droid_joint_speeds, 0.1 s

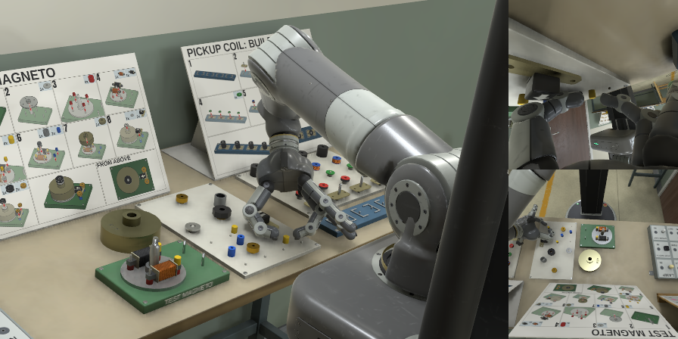R joints 11 78 -42 60 -6 126 44, 503 -245 11, -57 42 -71, -71 -68 17, 25, tips 0 -27 157, 30 124 157, 0 21 160, -30 121 160. Torso joints 788. Camera -412 871 778, 62 -67 -40, -70 -71 11

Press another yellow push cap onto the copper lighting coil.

[-0.27, -0.32, -0.19, 0.52, 0.35, -0.50, 0.11, 0.81, 0.000, 0.000, 0.000, 0.000, 0.000, 0.000, 0.000, 0.000, 0.000, 0.000, 0.000, 0.000, 0.001]
